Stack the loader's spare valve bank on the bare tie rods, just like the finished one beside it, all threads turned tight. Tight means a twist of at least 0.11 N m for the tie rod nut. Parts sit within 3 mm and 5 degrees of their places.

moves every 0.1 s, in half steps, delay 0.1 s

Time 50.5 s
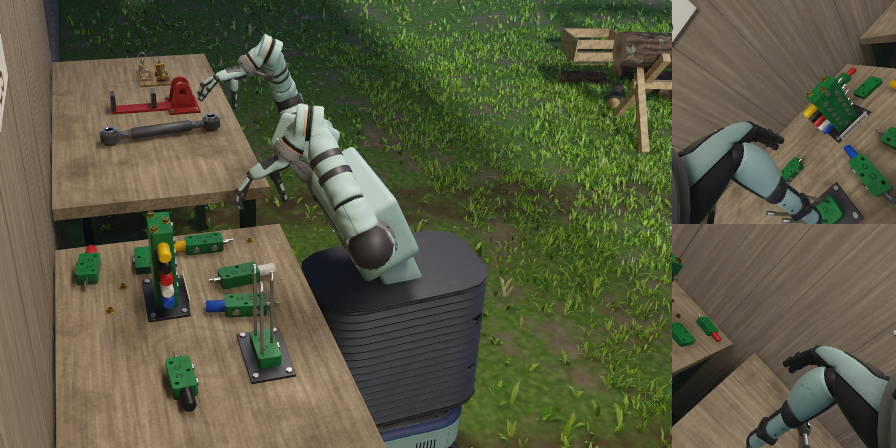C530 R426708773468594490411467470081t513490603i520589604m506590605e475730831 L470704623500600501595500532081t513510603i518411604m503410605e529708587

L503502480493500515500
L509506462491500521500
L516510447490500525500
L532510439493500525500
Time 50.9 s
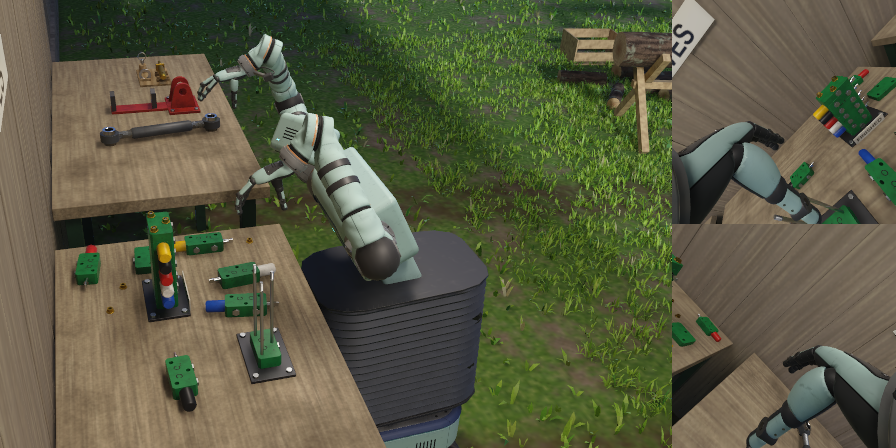C530 R426708773468594490411467470081t513490603i520589604m506590605e475730831 L471705617488599496594513532081t513510603i518411604m503410605e533712585

L546508434494502521500
R504496501 L550506442495502516500
L547504456495500514500
L537500468495500509500
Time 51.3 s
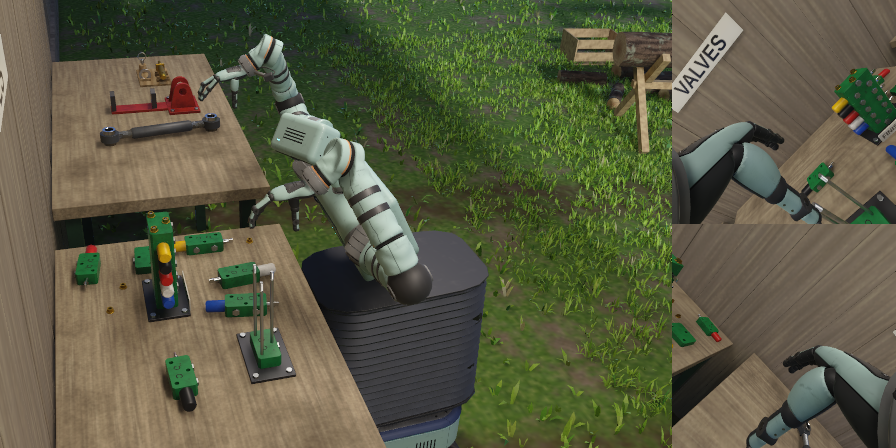C530 R426708773468594490411467470081t513490603i520589604m506590605e475730831 L479708604473596491591529530081t513510603i518411604m503410605e550725581

L526500480497500508500
L513498490
L505498496
hold
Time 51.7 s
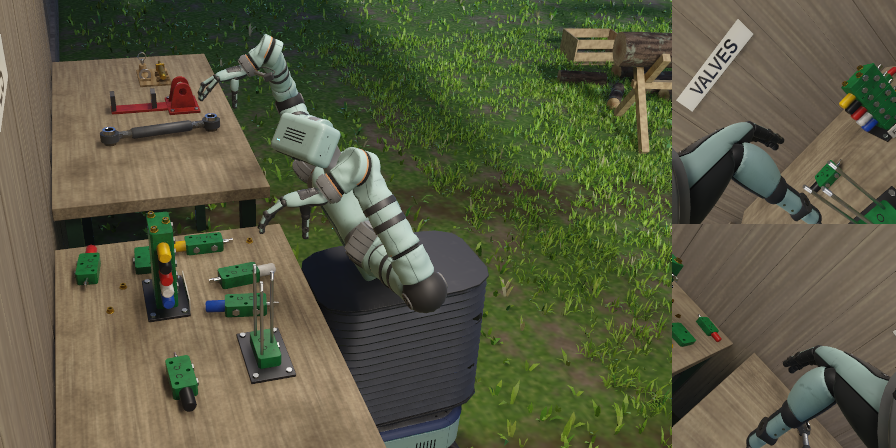C530 R426708773468594490411467470081t513490603i520589604m506590605e475730831 L484708599468594489589534530081t513510603i518411604m503410605e558730582

hold
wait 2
L503494502
hold
L504494501
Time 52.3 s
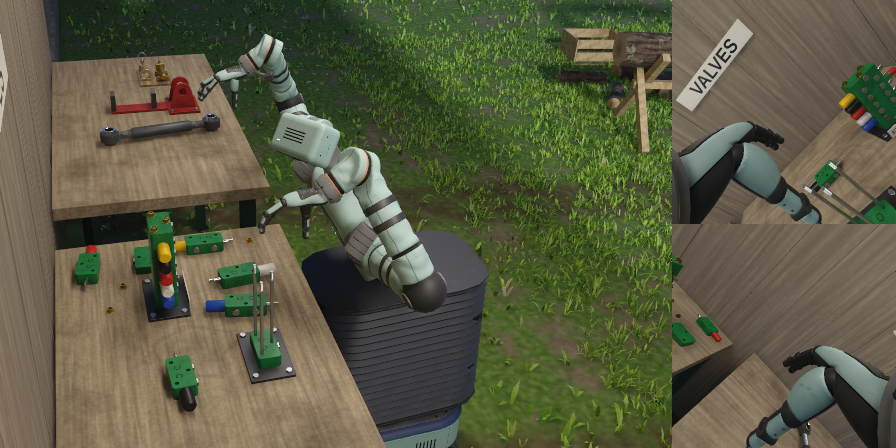C530 R426708773468594490411467470081t513490603i520589604m506590605e475730831 L484708600468594489589533530081t513510603i518411604m503410605e558730582

hold
hold
hold
B499501499
B498505496
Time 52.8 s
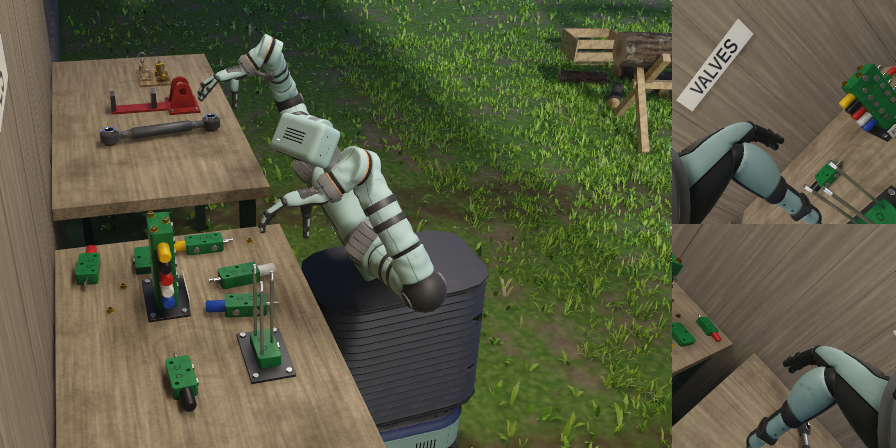C530 R426708773468594490411467470081t513490603i520589604m506590605e475730831 L484708600468594489589533530081t513510603i518411604m503410605e558730582

B495511492
L504498498 B492517488
B489522484
B487528479
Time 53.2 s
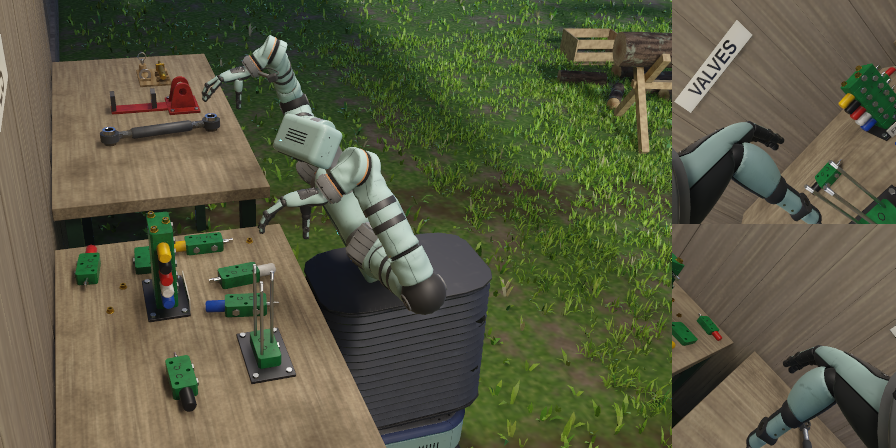C530 R430708773468594490410467472081t513490603i520589604m506590605e481730829 L484707598468594490590533528081t513510603i518411604m503410605e558730579

B485534475
B482539472
B480543468
B478548465
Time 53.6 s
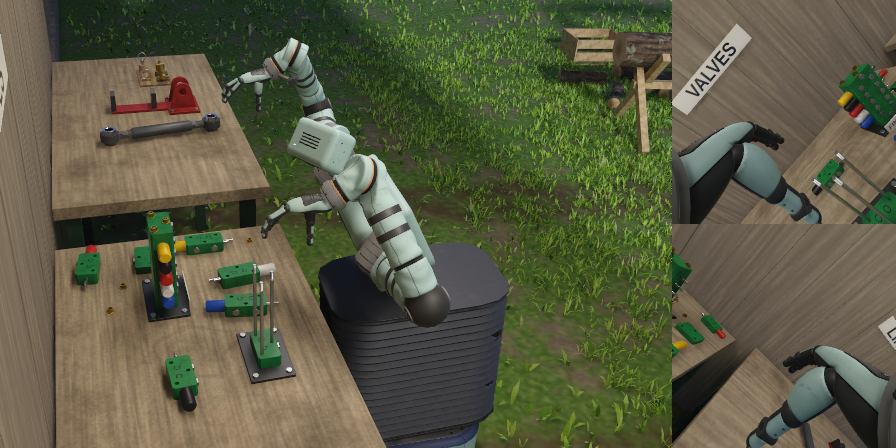C530 R445708770467594493408467479081t513490603i520589604m506590605e500730822 L486708592468594492592533521081t513510603i518411604m503410605e558730567

B477552462
B476556459
B474559457
B473561455
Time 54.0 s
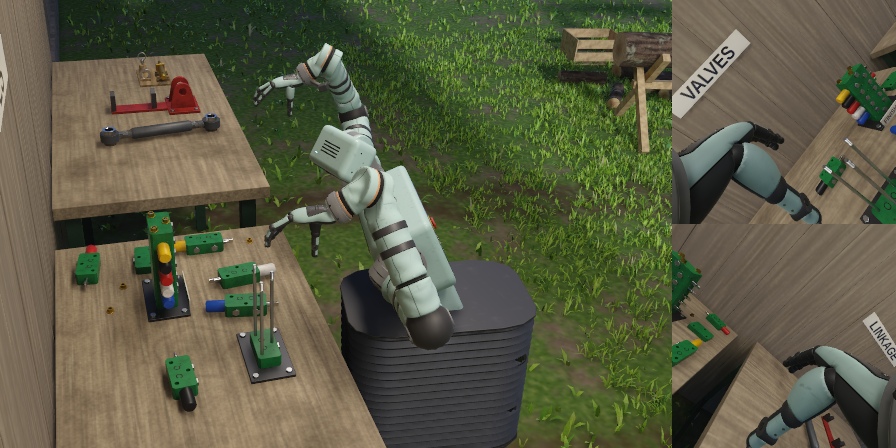C530 R469708764467594496406467490081t513490603i520589604m506590605e529730809 L489707582467594496594533510081t513510603i518411604m503410605e557730549

B472563454
B472565453
B472566452
B471566452
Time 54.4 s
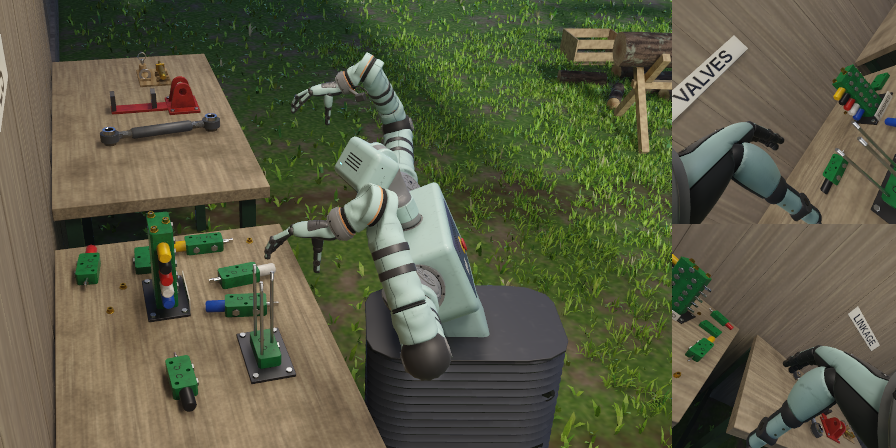C530 R496708752467594501406466503081t513490603i520589604m506590605e561730789 L490707570467594501594533497081t513510603i518411604m503410605e553730527

B471565452
B472564453
B472564454
B473562455
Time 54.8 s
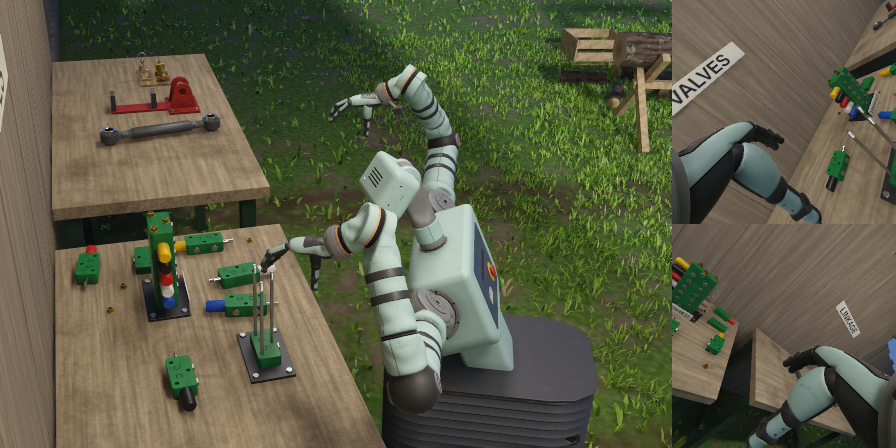C530 R522707736467594506407466517081t513490603i520589604m506590605e592730763 L489707557467594506593534483081t513510603i518411604m503410605e545730506

B474559456
B475556459
B477553462
B479549464
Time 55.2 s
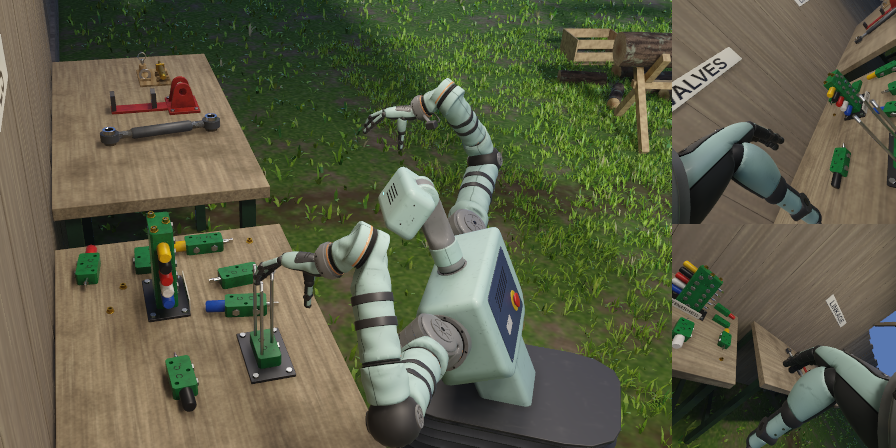C530 R543708718468594511410467529081t513490603i520589604m506590605e616730736 L486708545468594510590533471081t513510603i518411604m503410605e535730487

B480545467
B482539471
B484534475
B486529478
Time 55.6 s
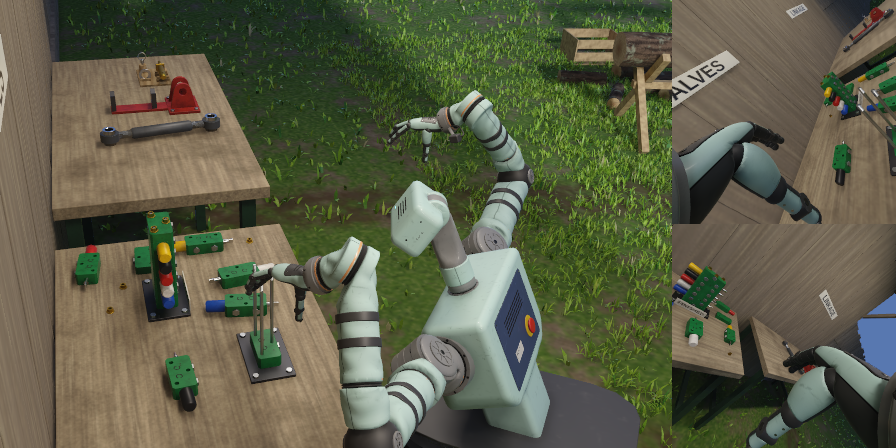C530 R557707703470594514414467538081t513490603i520589604m506590605e632730713 L483708536470594514586533462081t513510603i518411604m503410605e526730474

B489524482
B492518487
B494512492
B497506496
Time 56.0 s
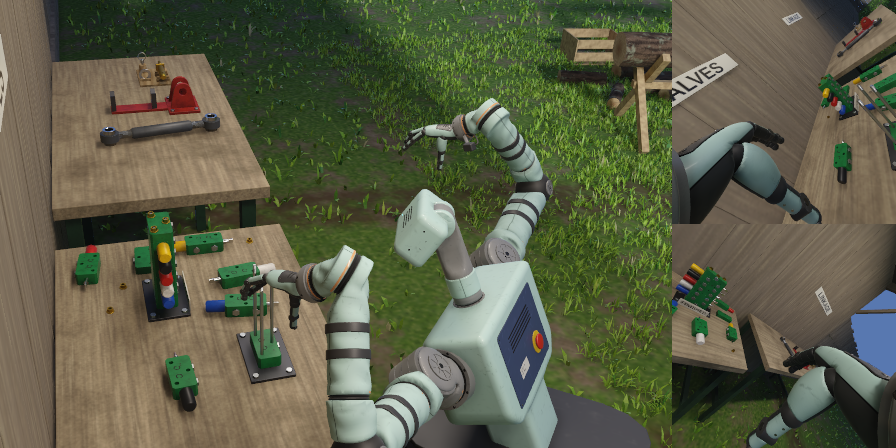C530 R565707694470594516416466543081t513490603i520589604m506590605e640730700 L481708531470594515584533457081t513510603i518411604m503410605e521730467

hold
hold
hold
hold
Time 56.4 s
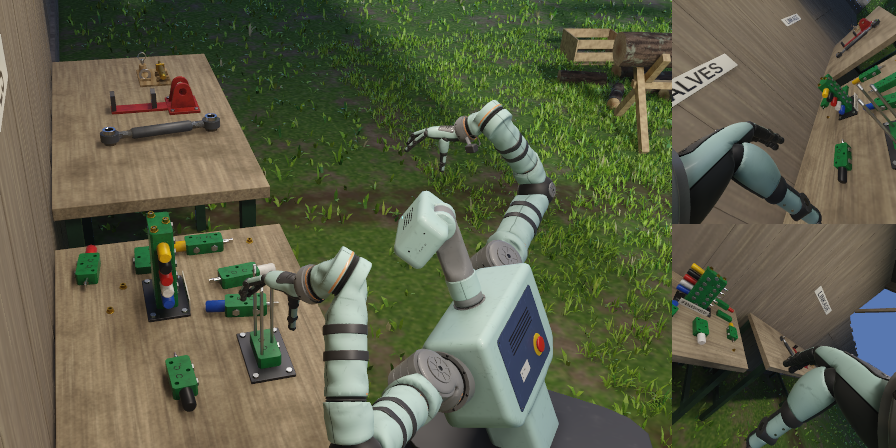C530 R566708693471594516416467544081t513490603i520589604m506590605e641730698 L481708531470594515584533456081t513510603i518411604m503410605e520730466

hold
hold
hold
hold
R500496500
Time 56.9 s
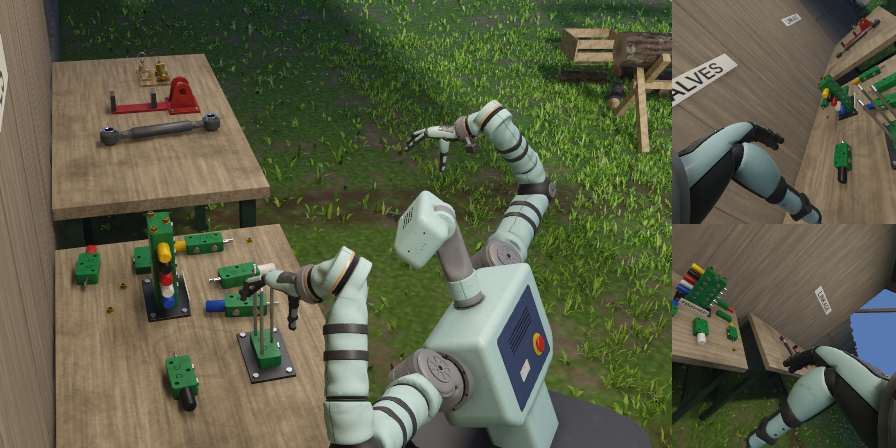C530 R566708693471594516416467543081t513490603i520589604m506590605e641730698 L481708531470594515584533456081t513510603i518411604m503410605e520730466

R492494499502502500500
R474490502504506499500
R454488502504510501500
R434486501507512503500
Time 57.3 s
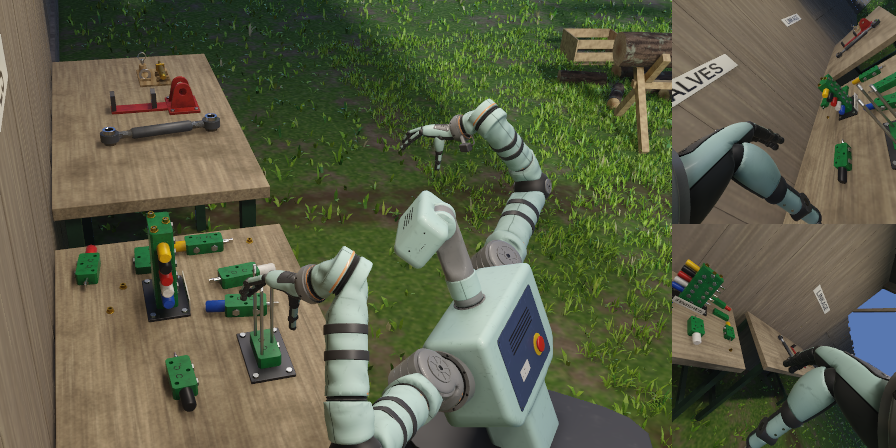C530 R561707694471594518418466546081t513490603i520589604m506590605e638728699 L481707531470594515584533456081t513510603i518411604m503410605e520730466

R415486500509512505500
R394490495509512509500
R377498487508512513500e389478516
R361508477504512518500e369492515
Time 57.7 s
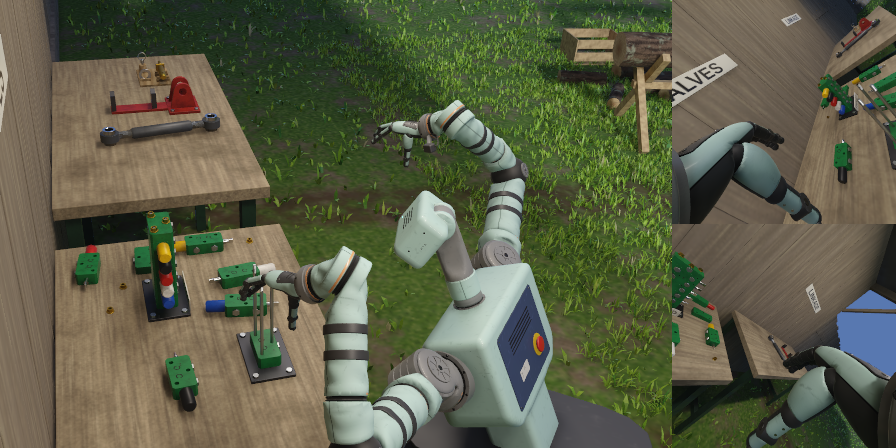C530 R540705694470592526424460551081t513490603i520589604m506590605e623721702 L481708531470594515584533456081t513510603i518411604m503410605e520730466

R348522467501510522500e356508508
R344536451496506527500e350526497
R344554437488504530500e345554490
R348570427480502533500e345580475
